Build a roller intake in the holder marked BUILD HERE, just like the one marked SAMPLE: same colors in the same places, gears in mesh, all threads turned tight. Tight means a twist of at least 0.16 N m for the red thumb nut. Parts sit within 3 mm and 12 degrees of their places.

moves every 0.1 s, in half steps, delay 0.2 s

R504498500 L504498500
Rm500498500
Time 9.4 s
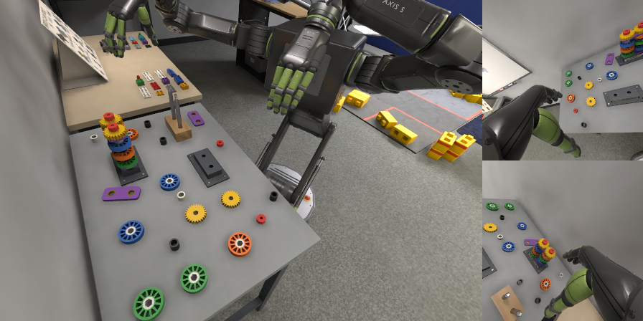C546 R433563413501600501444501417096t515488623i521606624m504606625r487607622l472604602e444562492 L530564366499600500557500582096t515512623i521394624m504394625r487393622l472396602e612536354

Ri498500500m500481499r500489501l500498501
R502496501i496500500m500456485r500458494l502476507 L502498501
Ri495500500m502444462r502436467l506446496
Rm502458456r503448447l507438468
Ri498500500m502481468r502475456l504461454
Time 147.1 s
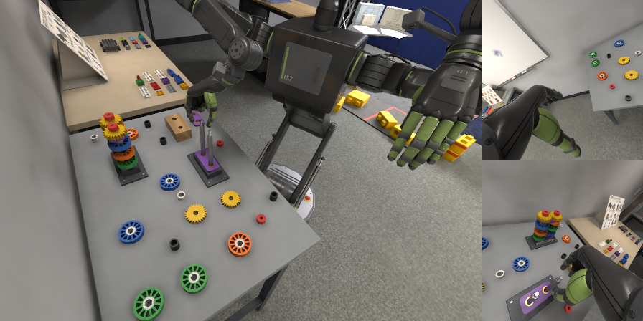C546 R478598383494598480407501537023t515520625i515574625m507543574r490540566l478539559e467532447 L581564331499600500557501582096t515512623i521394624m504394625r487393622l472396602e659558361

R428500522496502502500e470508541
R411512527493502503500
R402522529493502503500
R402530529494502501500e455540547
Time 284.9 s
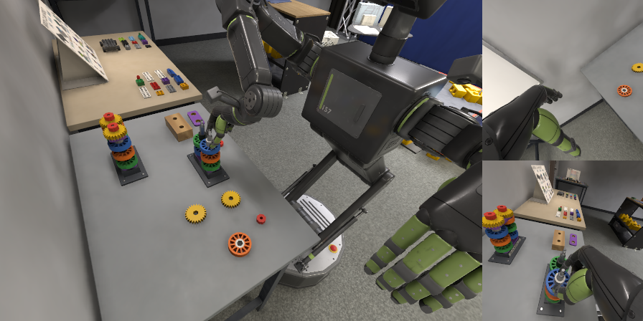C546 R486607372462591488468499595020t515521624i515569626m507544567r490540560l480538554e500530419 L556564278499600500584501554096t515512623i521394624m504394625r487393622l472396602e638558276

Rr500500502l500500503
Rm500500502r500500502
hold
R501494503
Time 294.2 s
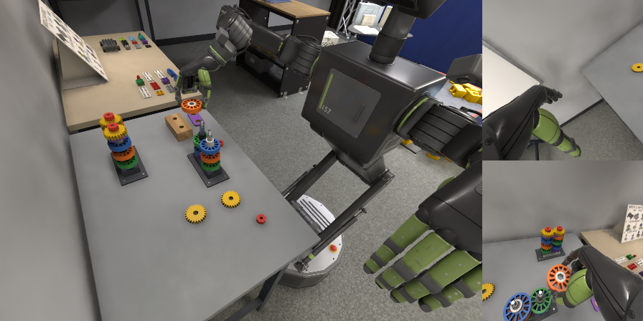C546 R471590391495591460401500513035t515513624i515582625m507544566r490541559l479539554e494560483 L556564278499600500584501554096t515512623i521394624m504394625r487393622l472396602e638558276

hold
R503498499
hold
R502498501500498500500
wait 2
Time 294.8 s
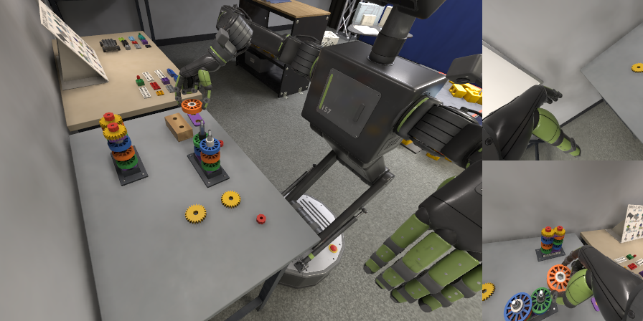C546 R471591391495591460401500513035t515513624i515582625m507544566r490541559l479539554e494560483 L555564278499600500584501554096t515512623i521394624m504394625r487393622l472396602e638558276

R513500487
R527502472501500498500
R534506464
R534514464499498497500
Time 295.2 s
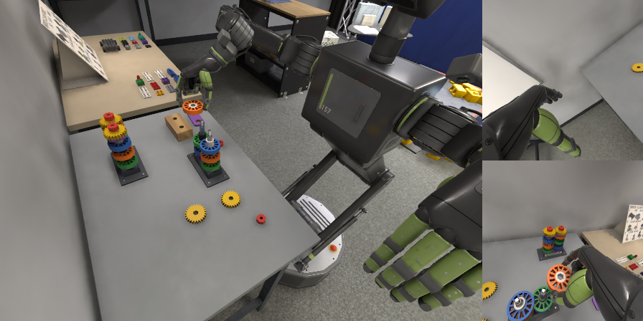C546 R473591389495591460401500512035t515513624i515582625m507544566r490541559l479539554e494559482 L555564278499600500584501554096t515512623i521394624m504394625r487393622l472396602e638558276

R524520477
R510524492
R502526501
R501526503
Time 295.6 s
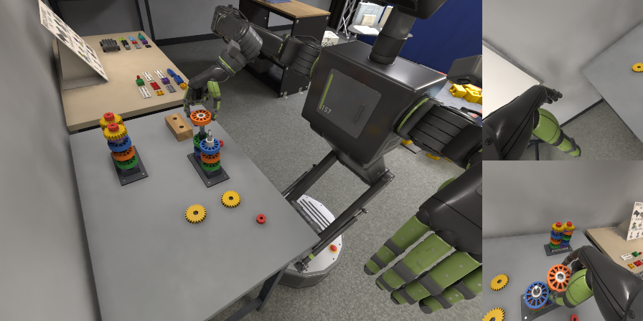C546 R479595382497592460401501512035t515513624i515582625m507544566r490541559l479539554e490558474 L556564278499600500584501554096t515512623i521394624m504394625r487393622l472396602e638558276

R501526503
R501528503
R501532503
R501532503
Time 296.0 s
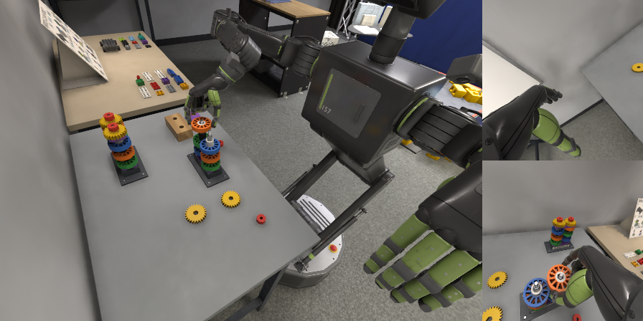C546 R479601382497592460401502511035t515513624i515582625m507544566r490541559l479539554e490561474 L555564278499600500584501554096t515512623i521394624m504394625r487393622l472396602e638558276

R501518503
hold
hold
Rt500507500i500494500l500499500
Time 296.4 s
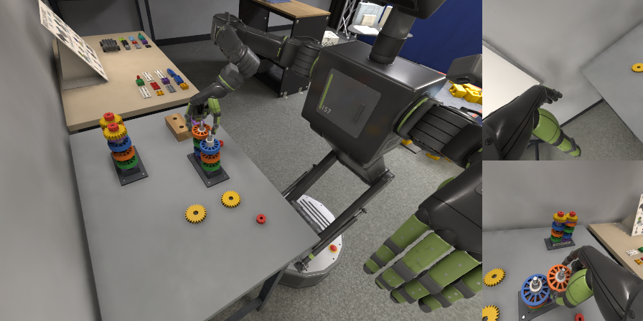C546 R479606383497592460401502511035t515513624i515582625m507544566r490541559l479539554e489564474 L555564278499600500584501554096t515512623i521394624m504394625r487393622l472396602e638558276

Rt500502500i500498500l500499500
Rt500499500i500501500l500501500
Rt500497500i500503500l500501500
Rt500495500i500505500
Rt500493500i500505500m500500504r500499503l500500502
Rt500495500i500502500m500500506r500499504
Rt500498500m500500506r500500504l500501504
R501494503m500500504r500501504
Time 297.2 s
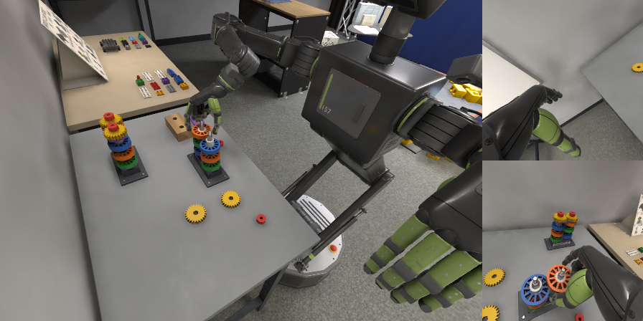C546 R479606383497592460401502512042t515508625i515587625m507544567r490541559l478539554e489564475 L556564278499600500584501554096t515512623i521394624m504394625r487393622l472396602e638558276

R501478503r500500502l500501503
R502460501r500500502
R503442502l501500501
R502432504r500500502e506466501
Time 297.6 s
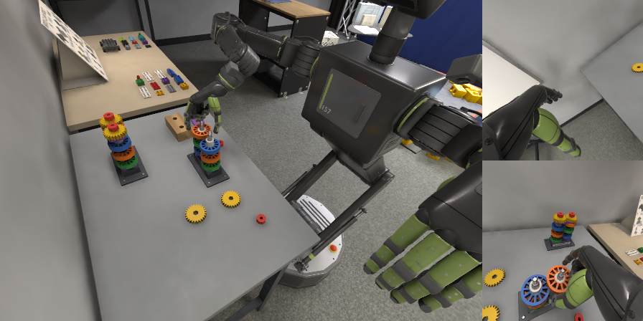C546 R479605383497591460401502512045t515506625i515588625m507543573r490541564l478540558e490563475 L555564278499600500584501554096t515512623i521394624m504394625r487393622l472396602e638558276

R498440515m500500501
R496454526
R492474535l500499500
R492488535
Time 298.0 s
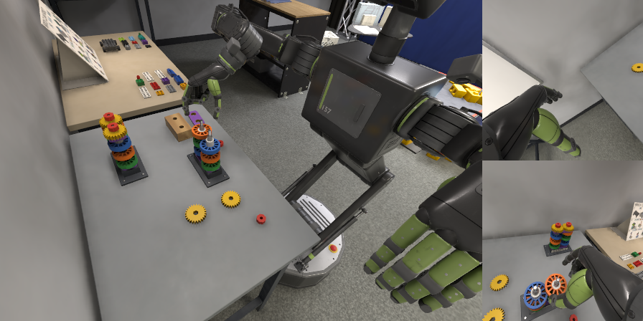C546 R479592384497592460401502512044t515506625i515588625m507543574r490541566l479540559e491557476 L556564278499600500584501554096t515512623i521394624m504394625r487393622l472396602e638558276

R495494523
hold
hold
hold
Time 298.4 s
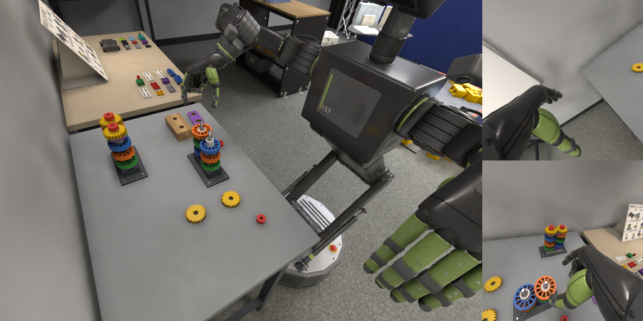C546 R477588390497591460401502512044t515506625i515588625m507543574r490541566l479539559e494558482 L556564278499600500584501554096t515512623i521394624m504394625r487393622l472396602e638558276

Rt500499500i500501500
Rt500496500i502506500m499501511
Rt500489500i505512500m498512532
Rt500485499i506515499m499541547
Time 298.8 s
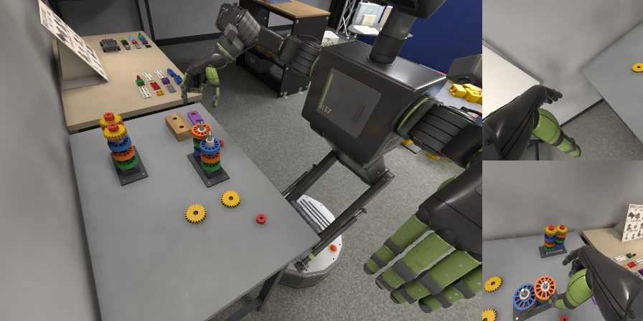C546 R477588390497591460401502511045t515506625i515588625m507543574r490541566l479539559e494558482 L556564278499600500584501554096t515512623i521394624m504394625r487393622l472396602e638558276

Rt500486498i506509500m500555539
Ri504507499m502550519
Rm501528502
Rm501512499
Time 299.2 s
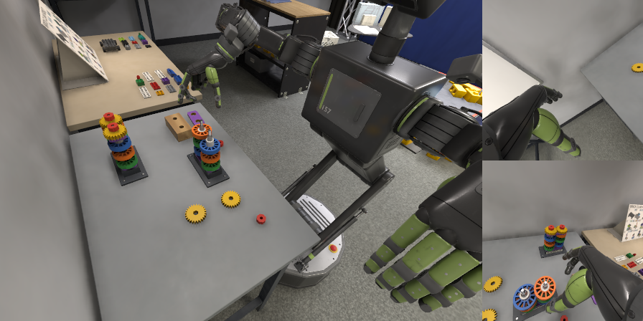C546 R477588390497591460401502512084t515491624i521603625m505577623r490541566l479539559e494558482 L556564278499600500584501554096t515512623i521394624m504394625r487393622l472396602e638558276

hold
hold
hold
hold
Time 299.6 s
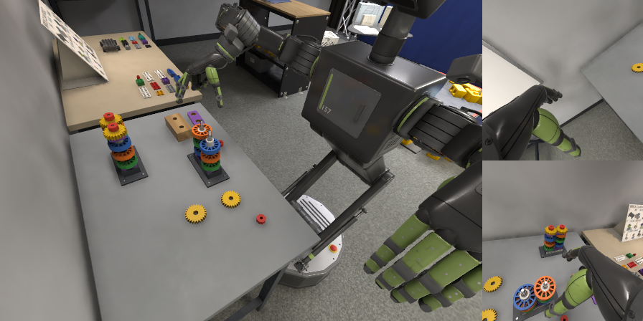C546 R477588390497591460401502512096t515488623i523605624m506606625r490541566l479539559e494558482 L556564278499600500584501554096t515512623i521394624m504394625r487393622l472396602e638558276

R496502518502498501500t500516502i500489501m500489500
R490510539504494500500t500517502i500488501m500488500
R486524557509488501500t500515501i501488500m500488500
R483538567513480501500t500511500i501490500m500488500
R480548575516476501500t500504500i500489500m500488500
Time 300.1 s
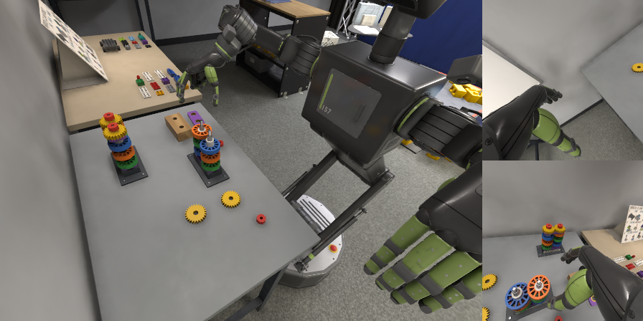C546 R475590395498592462400501508078t515502625i523594626m506596625r490541566l479539559e496560486 L556564278499600500584501554096t515512623i521394624m504394625r487393622l472396602e638558276

R478552578518476502500t500506500i500495500m500490500
R480554579518476502500i500496500
R480554579520476503500i500501500m500500499r500500499
R479554576518474504500t500507500i500496500m500498500r500500497l500501498
